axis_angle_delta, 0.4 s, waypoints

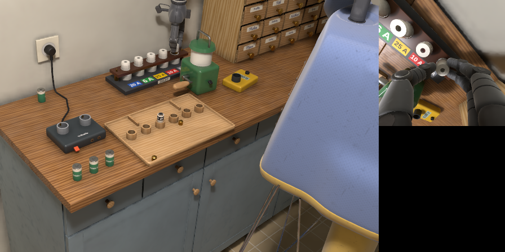R 769 -281 956, 1 0 -100, 45 -89 0, 23, tips 0 -24 177, 15 21 177, -15 22 178. Camera -201 1221 1817, 41 -71 -57, -83 -55 9

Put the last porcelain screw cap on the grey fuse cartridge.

position: 0.2 -0.1 0.0; rotation: 0.00 0.00 -1.00 34.7; gripper: 0.8; thumb: 0.0 1.7 -0.6; index: 0.0 -1.0 -0.3; middle: 0.0 -1.2 -0.3
